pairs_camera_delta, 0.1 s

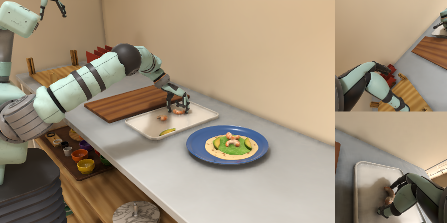R 40 -5 1383, 5 92 39, 96 6 -27, 34, tips 13 7 105, 12 71 105, 6 37 62. L -474 -393 1518, 5 92 39, -81 26 -52, 81, tips 13 10 103, 18 -89 104, 3 -90 105. Base. Camera 552, -5 -92 -39

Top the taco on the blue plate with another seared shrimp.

R: position x=+0 y=+2 z=+1 rotation rx=-0.1 ry=+0.0 rz=+0.0 grip=-2 thumb thumb_x=+0 thumb_y=+2 thumb_z=+0 index index_x=+0 index_y=-3 index_z=+0 middle middle_x=+0 middle_y=+0 middle_z=+0 | L: position x=+1 y=+0 z=+0 rotation rx=+0.1 ry=+0.0 rz=+0.0 | base forward=+0 left=+0 turn_left=+0.0
